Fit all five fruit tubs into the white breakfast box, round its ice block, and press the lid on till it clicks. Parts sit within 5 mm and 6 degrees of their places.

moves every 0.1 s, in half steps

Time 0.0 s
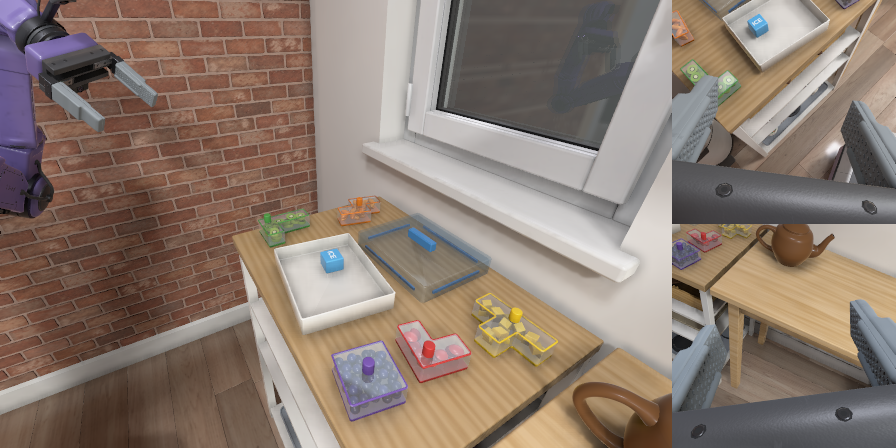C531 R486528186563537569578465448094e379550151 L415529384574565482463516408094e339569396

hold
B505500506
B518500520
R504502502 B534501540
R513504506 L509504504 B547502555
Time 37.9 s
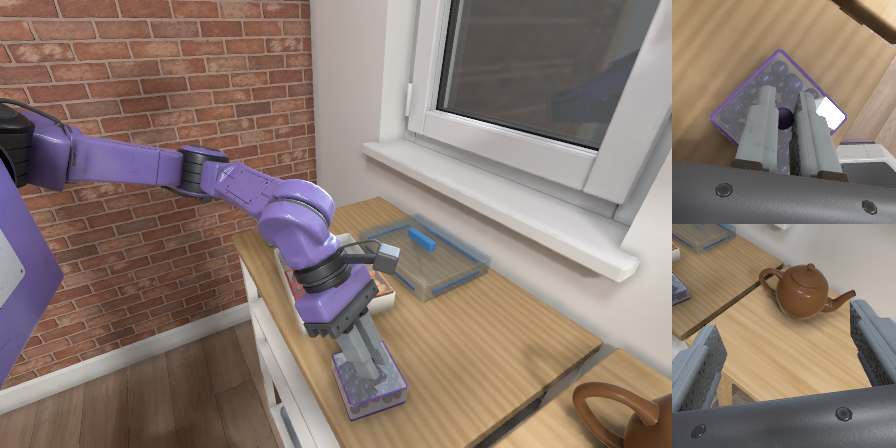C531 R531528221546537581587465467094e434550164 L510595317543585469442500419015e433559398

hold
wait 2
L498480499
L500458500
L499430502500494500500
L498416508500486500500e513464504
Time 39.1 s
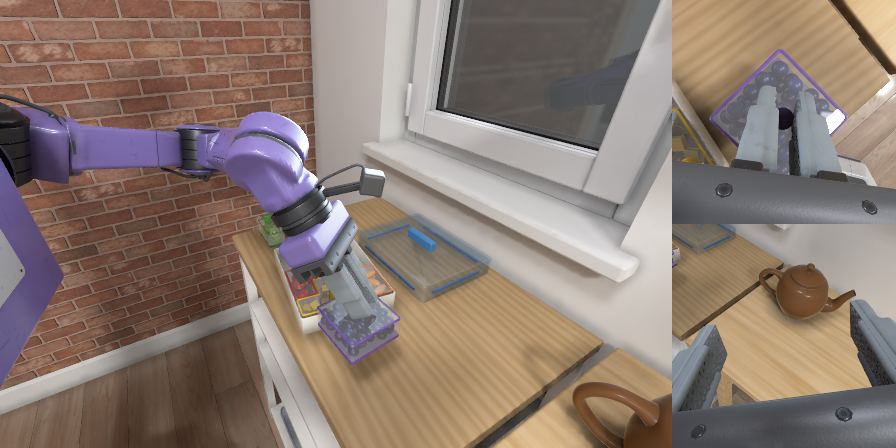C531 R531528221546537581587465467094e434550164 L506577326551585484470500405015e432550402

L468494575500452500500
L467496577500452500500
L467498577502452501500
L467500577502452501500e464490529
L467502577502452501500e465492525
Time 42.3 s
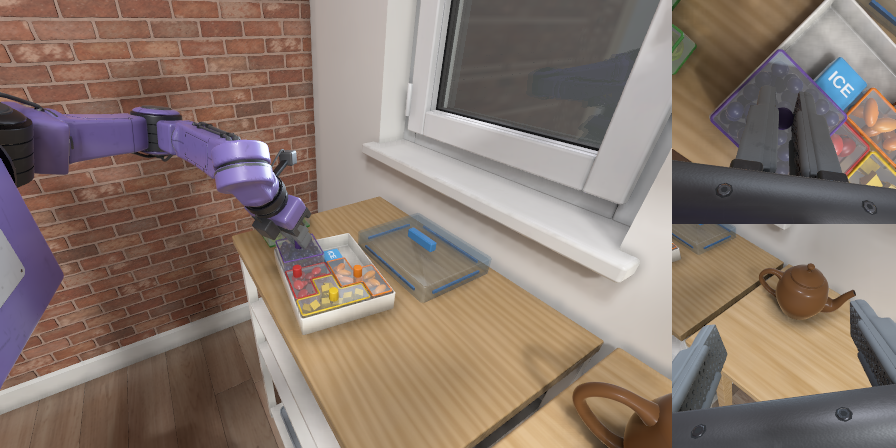C531 R531528221546537581587465467094e434550164 L480590383528585544584500446015e405545419

L500528500
L498518499
L500510500
hold
hold
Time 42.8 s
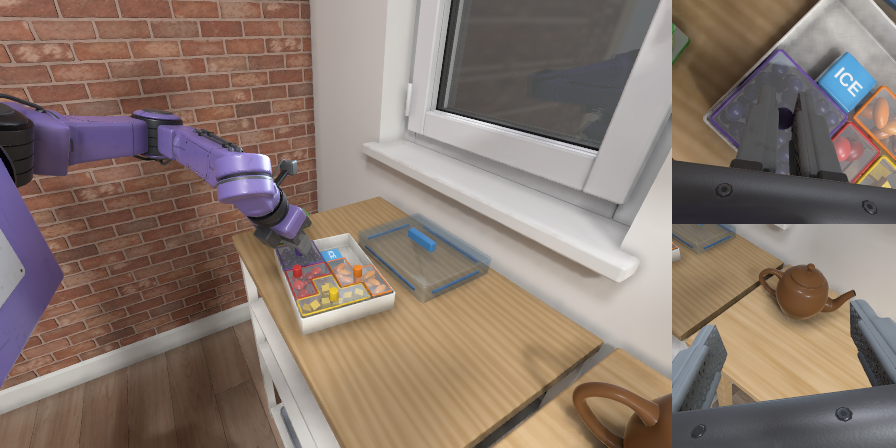C531 R531528221546537581587465467094e434550164 L480594383528585544584500446015e405547418

hold
L500500500500500500512
hold
hold
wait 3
L497480501
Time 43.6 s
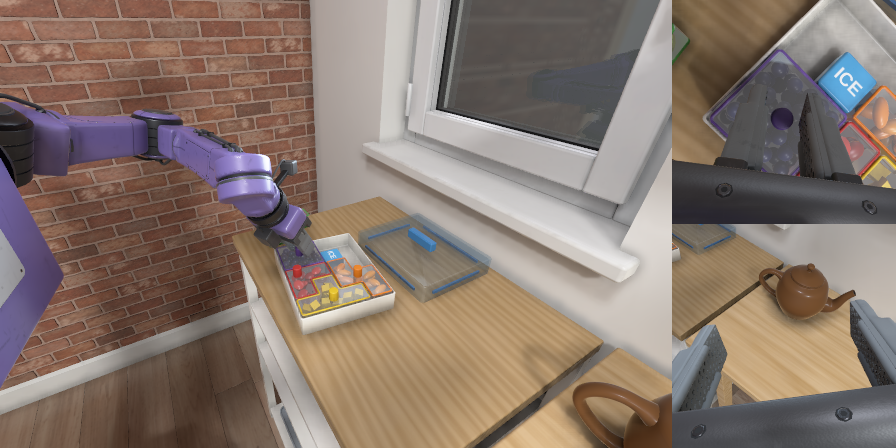C531 R531528221546537581587465467094e434550164 L480594383528585544584500446027e405547418

L496458503500500500515
L490442515500492500500
L481444531500484500500
L466456550500474500500
L457472566500468500500
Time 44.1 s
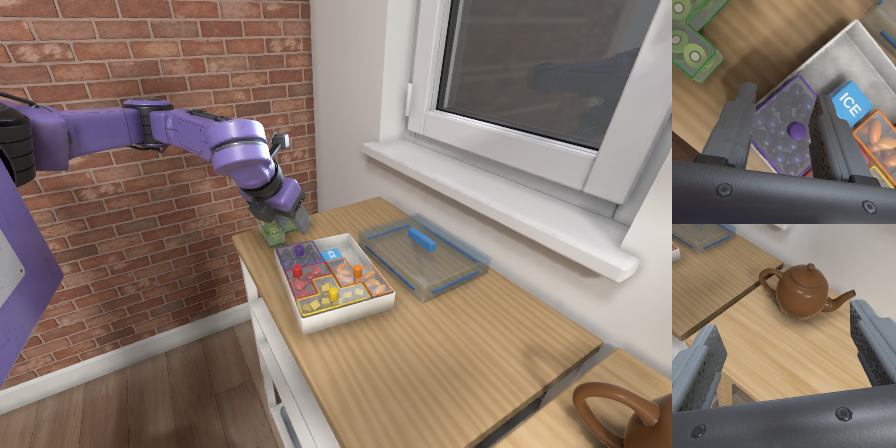C531 R531528221546537581587465467094e434550164 L476583389524585547589500455042e402541420

L448484579500464500500
L444492586500464500500
L441500589500464500500e428492507
L442504587502464501500
L445508580502462501500
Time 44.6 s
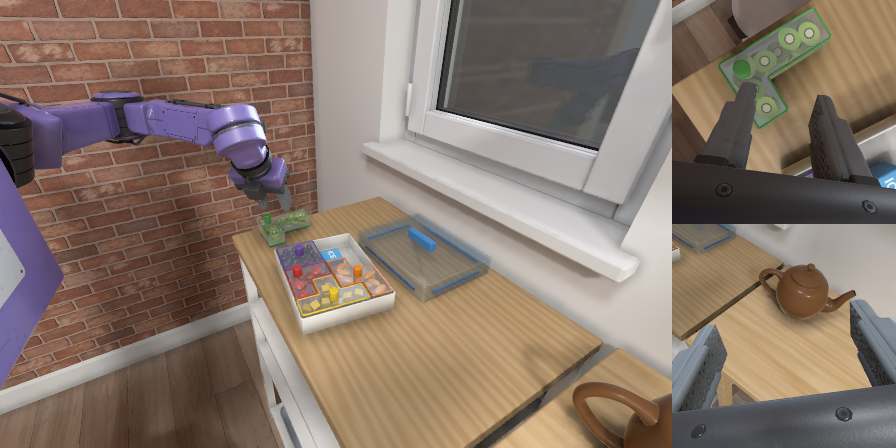C531 R531528221546537581587465467094e434550164 L464582409510585552598500481042e387538422

L452512570502464501500
L463516553500470500500
L473518536500478500500
L486514520500486500500
hold
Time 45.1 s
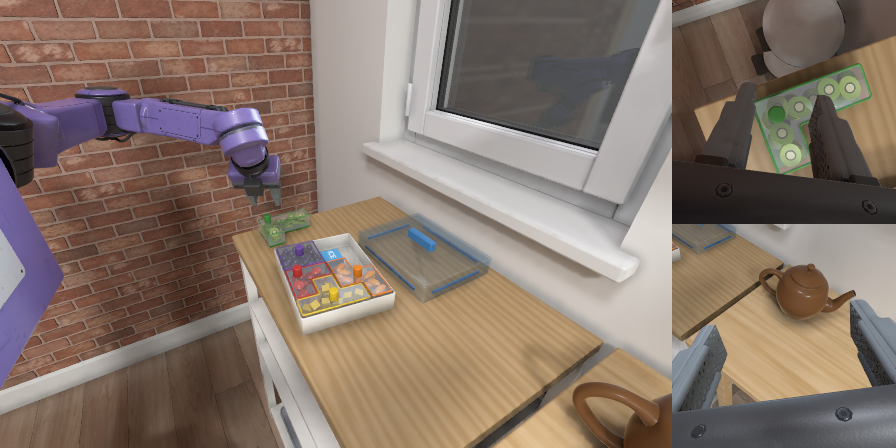C531 R531528221546537581587465467094e434550164 L457585418500585553600500501042e380536422

L499502502
hold
hold
L499518502
L496538503
L496550503
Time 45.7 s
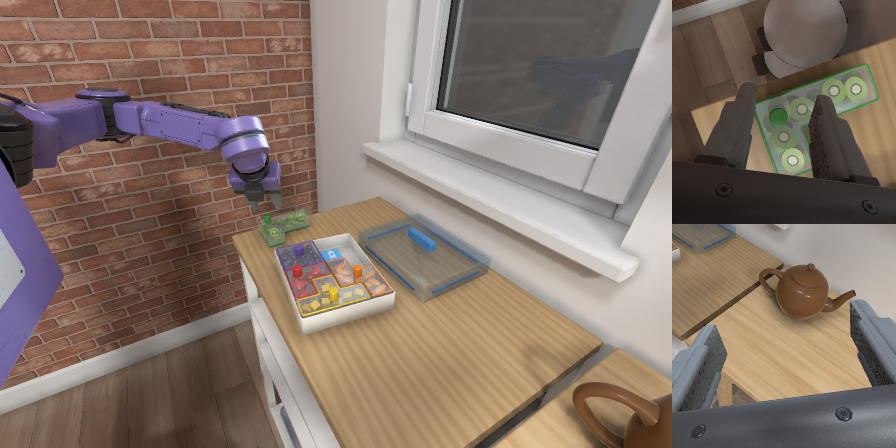C531 R531528221546537581587465467094e434550164 L457589419500585553600500501042e380537422

L497544501
L500532500
L500520500
L500510500
L500504500
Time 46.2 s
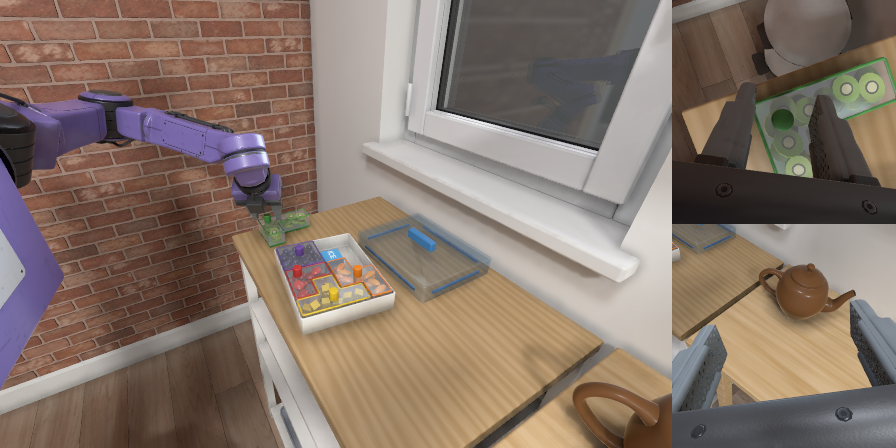C531 R531528221546537581587465467094e434550164 L456595419499585553600500501042e380538422

hold
L500500500500500500460
L500500500500500500460
L500500500500500500463
hold
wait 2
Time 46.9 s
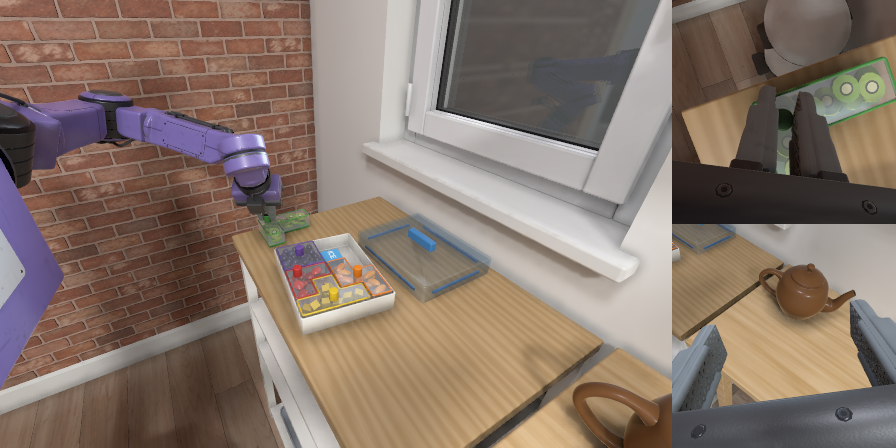C531 R531528221546537581587465467094e434550164 L456595419499585553600500501015e380538422

L500480500
L500458500500502500500
L503430499500506500500
L505418498500514500500
L512422493500524500500
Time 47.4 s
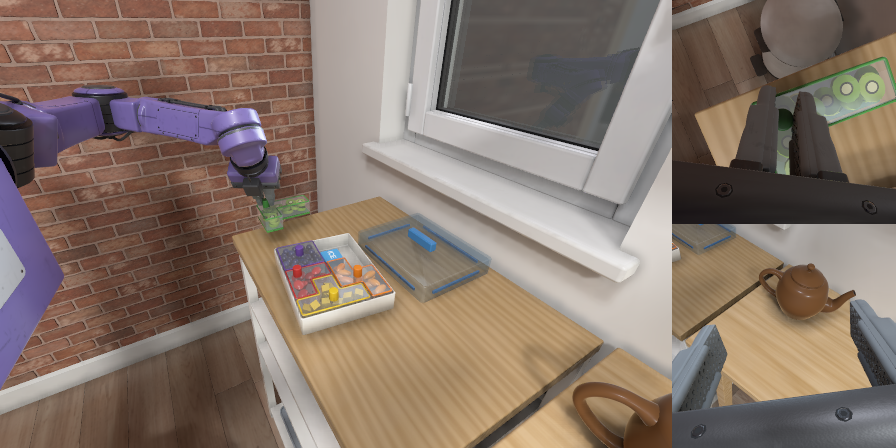C531 R531528221546537581587465467094e434550164 L457583418502585553600500495015e379536422

L520438490500534500500
L529462487500542500500
L535478484501544498500
L539490479501546498500
L542494478501546498500
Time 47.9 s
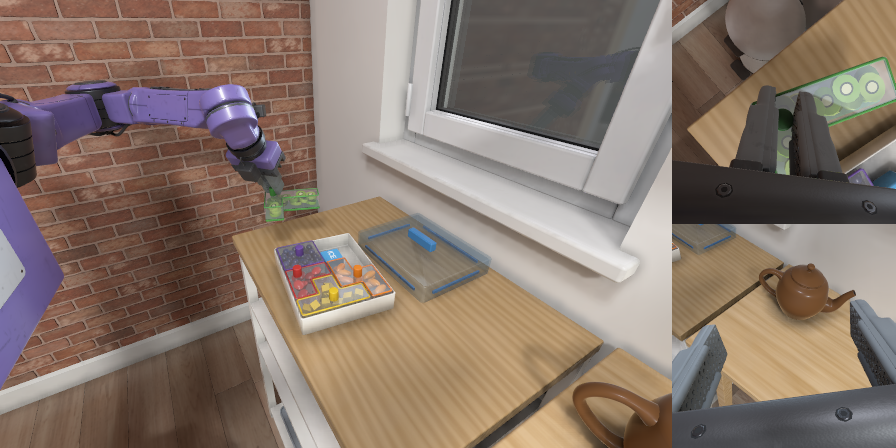C531 R531528221546537581587465467094e434550164 L464576415519585549593500464015e377534422

L543496476500546500500
L543496476500546500500
L541496476500546500500
L541498476500546500500
L541498476501546498500
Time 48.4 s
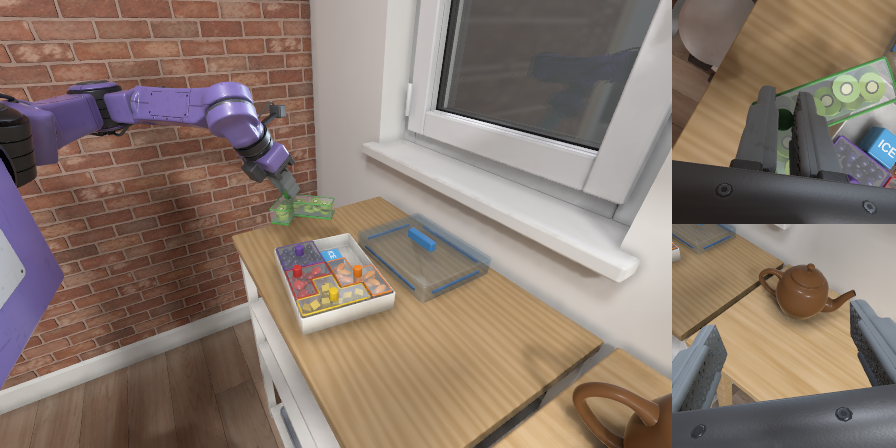C531 R531528221546537581587465467094e434550164 L474576410535585540574501433015e378534422

L541500476499546497500
L539500475498546499500
L539500475500546500500e505510498
L539500475500546500500
L539502475501546498500
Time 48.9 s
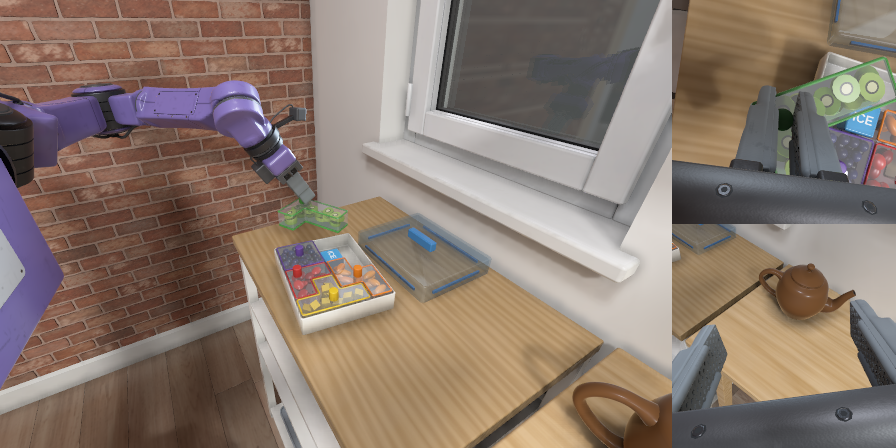C531 R531528221546537581587465467094e434550164 L483576404547585524546500411015e379535422

L539502475499546497500
L537502474500546500500
L537502474500546500500
L536504473500546500500
L533504474498546499500
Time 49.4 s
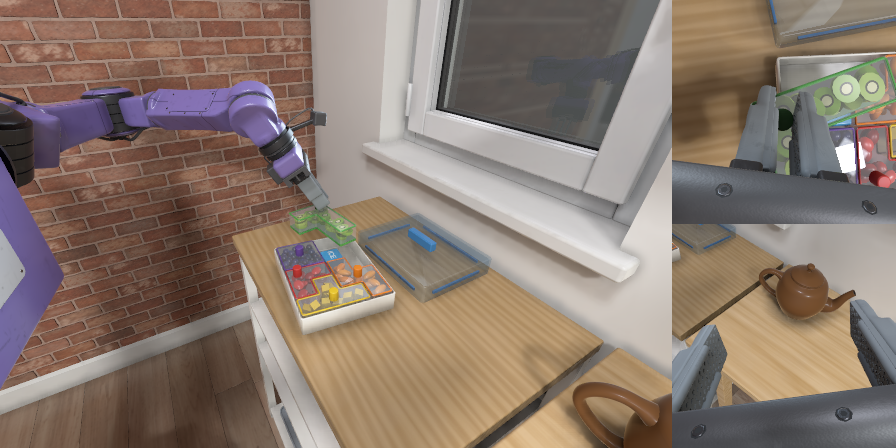C531 R531528221546537581587465467094e434550164 L491577398552585506511500401015e383536423

L528504478498544499500
L522504482500538500500
L515506487501528498500
L508504493501518498500
hold
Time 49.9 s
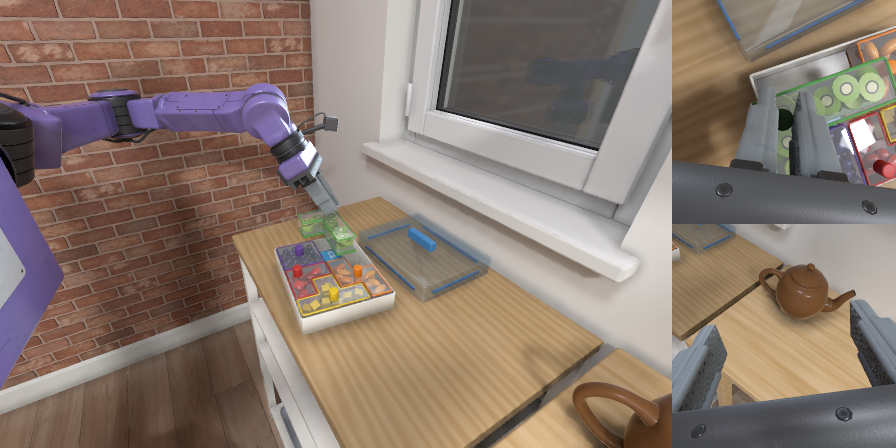C531 R531528221546537581587465467094e434550164 L495579395553585493487500401015e386537423

hold
hold
hold
L524504501
L548510501
L550518502498498499500
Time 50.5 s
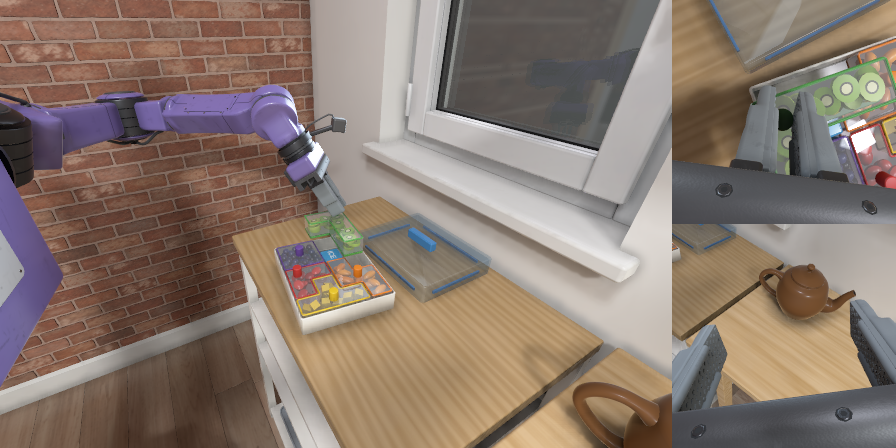C531 R530528221546537581587464467094e434550164 L500580395553585493487500401015e389538422

L533522501
L511524501e508516497
L500524500500500500500
L499528502
L500530500
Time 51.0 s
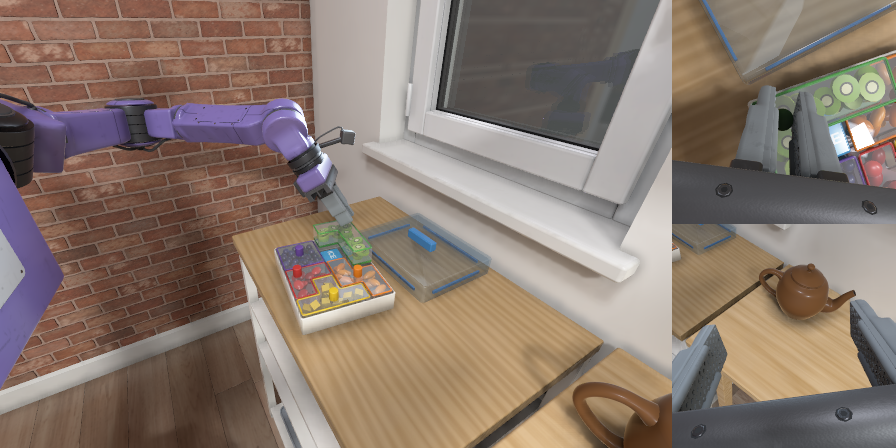C531 R531528221546537581587465467094e434550164 L503586395553585493487500401015e393542422

L500534500
L498536499
L498534499
L498528499
L500518500
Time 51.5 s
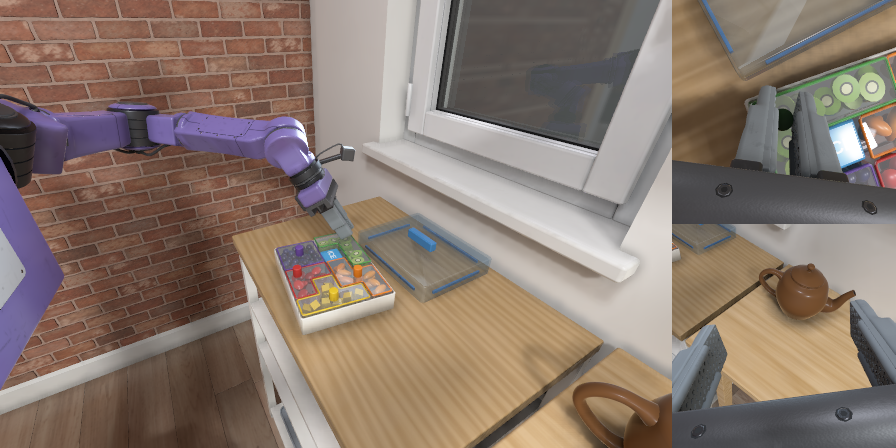C531 R531528221546537581587465467094e434550164 L503593395553585493487500401015e393543421

L500510500
hold
hold
hold
L500500500500500500512
hold
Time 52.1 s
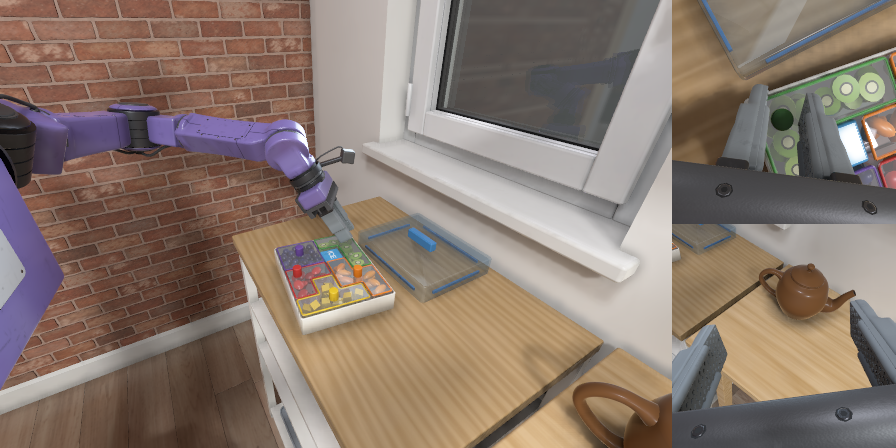C531 R531528221546537581587465467094e434550164 L503594395553585493487500401027e393544421

hold
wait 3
L500480500
L503458499500498500540
L516442499501492498540
L532444498499484497540
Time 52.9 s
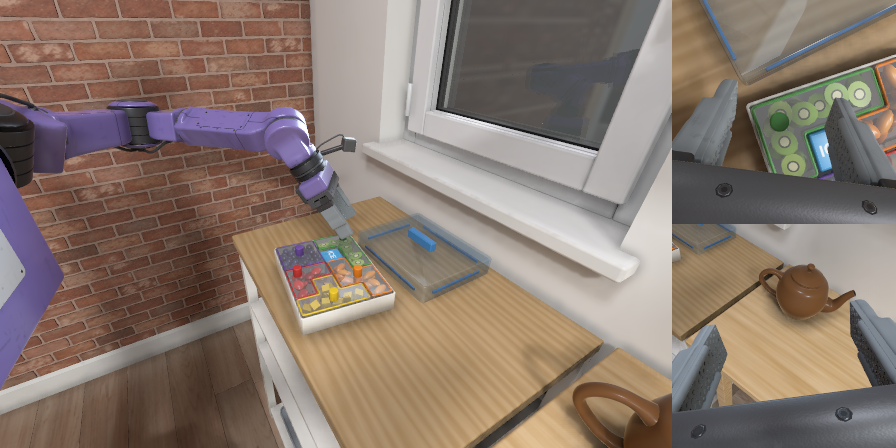C531 R530528221546537581587465467094e434550164 L504587395553584495490500400080e394542421

L557454497500472496527
L577468498500464496500e578510482
L591480496500460496500e594516472
L597488494500460496500
L601494494501460494500
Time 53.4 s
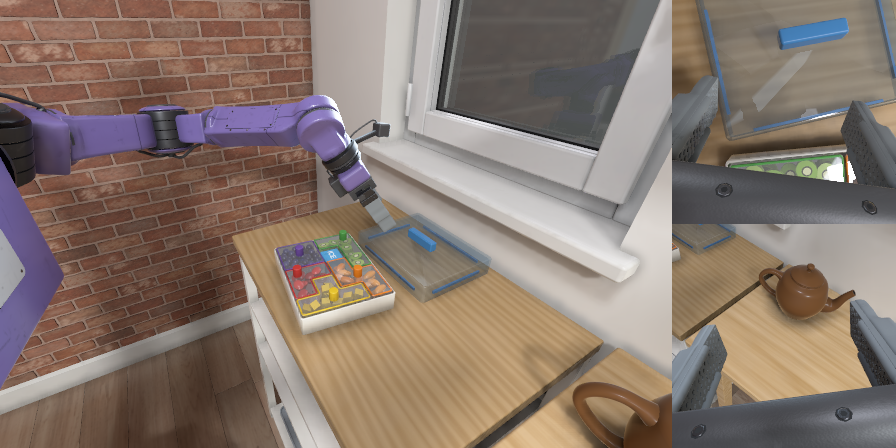C531 R531528221546537581587465467094e434550164 L522581394555583509517499402094e411544417

L599498493503460495500
L592504494503460495500
L582506496504460493500
L561514499503466495500
L542516501503474495500
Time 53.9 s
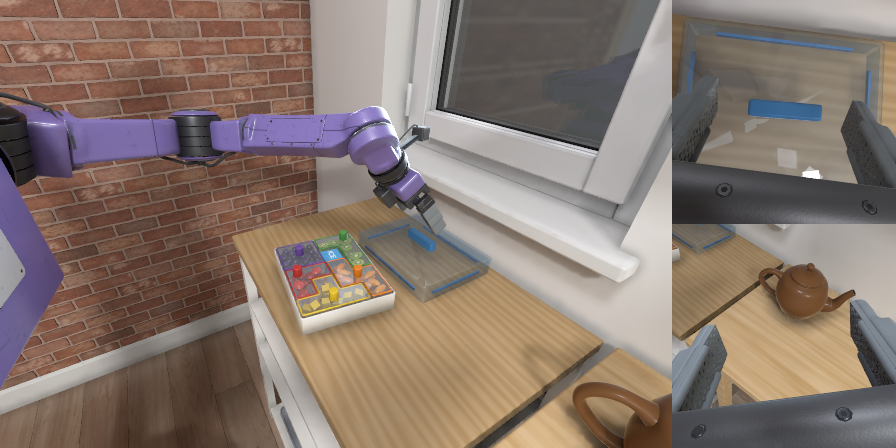C531 R531528221546537581587465467094e434550164 L541582393553581526545500411094e431544405

L521514502
L509506500501494498500
hold
hold
hold
L500520500
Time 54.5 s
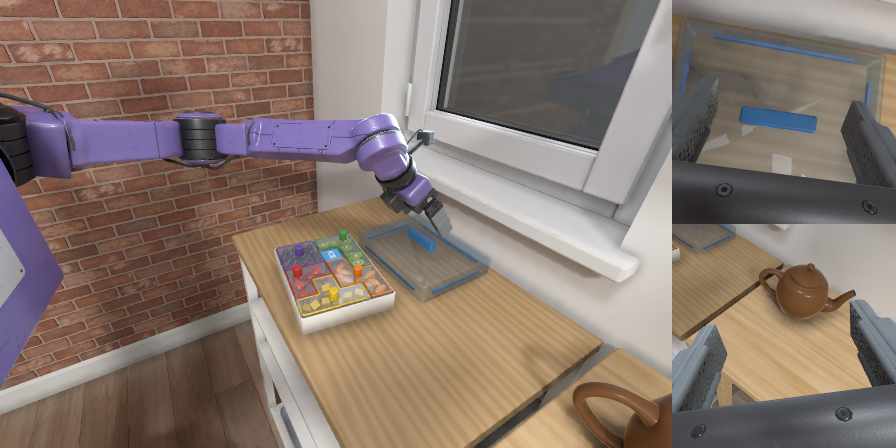C531 R531528221546537581587465467094e434550164 L543584393552580529549500413094e434544402

L500538500500498500500
L501550498
L500546500
L501534498
L498522499
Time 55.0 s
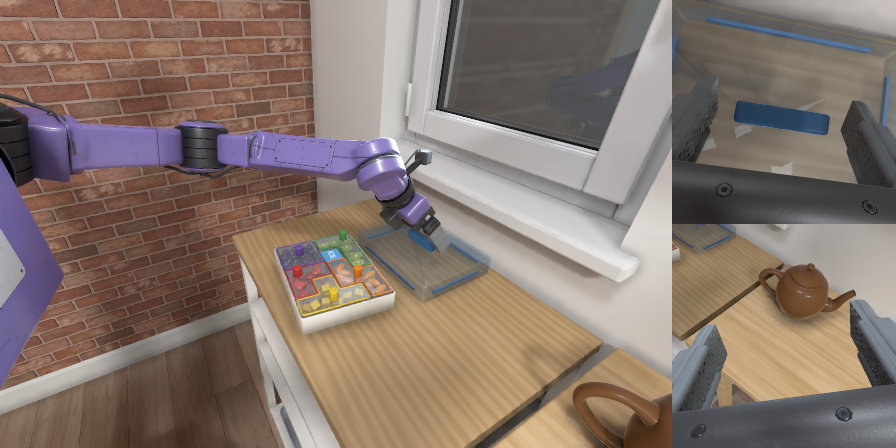C531 R531528221546537581587465467094e434550164 L543593392552580530550500413094e434548401

L500510500
hold
hold
L500500500500500500460
L498500499500500500460
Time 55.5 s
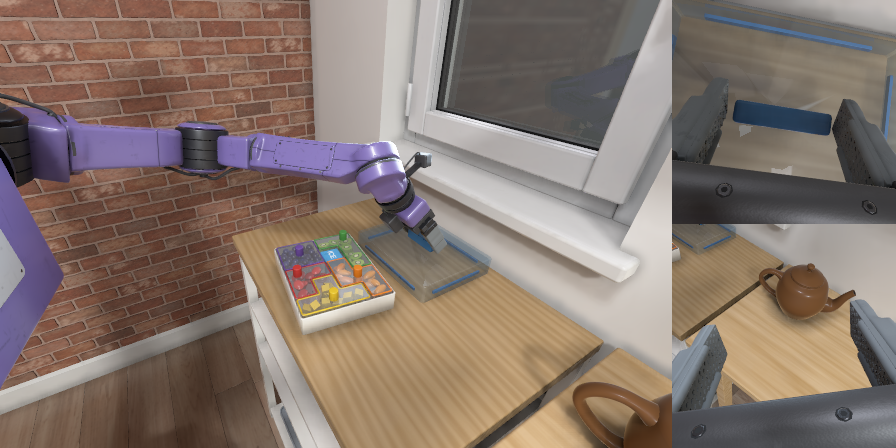C531 R531528221546537581587465467094e434550164 L543594392552580530550500413069e434548401

L500500500500500500460
L500498500500500500490
L500498500500500500490
L500500500500500500490
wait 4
L500480500e500500500
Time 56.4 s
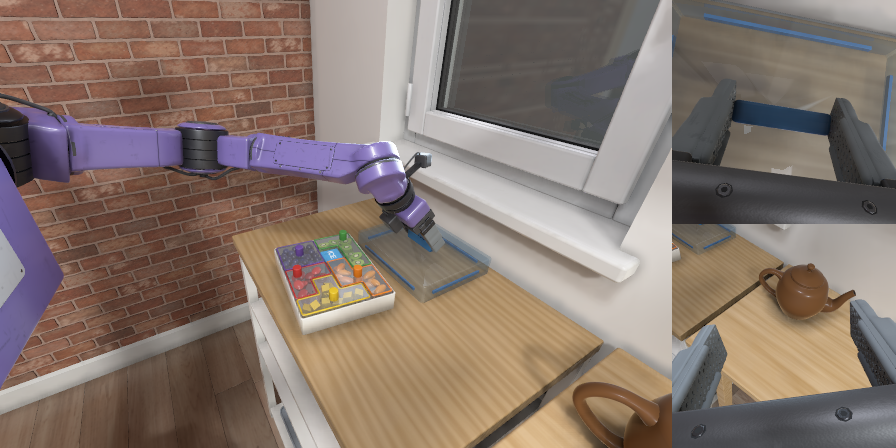C531 R531528221546537581587465467094e434550164 L543594392552580530550500413069e434548401

L498458499
L496430498
L489416495501502498500
L470420488500504500500
L451436478500506500500
